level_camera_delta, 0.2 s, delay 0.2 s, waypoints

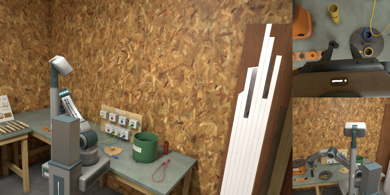R -670 708 1888, 27 87 41, 83 0 -55, 57. Base. Camera 892, 2 22 98, 100 -8 0

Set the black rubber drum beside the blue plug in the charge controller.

R464509508500500501500 B501500500
